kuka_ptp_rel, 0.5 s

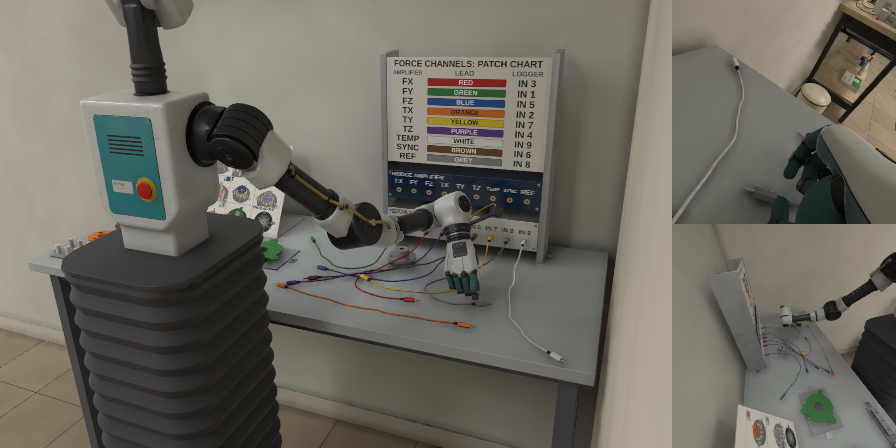R joints 33 26 47 -9 -109 153, 377 -564 28, 5 -25 -97, -98 -20 0, 9, tips 17 29 106, 18 65 108, 7 43 74, -10 40 66, -21 39 60. Torso joints 439. Base. Camera -929 -824 736, 84 40 -36, 42 -91 -5

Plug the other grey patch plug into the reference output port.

PTP_REL {A1 -3.08, A2 -0.22, A3 4.01, A4 -0.75, A5 0.65, A6 -2.35}
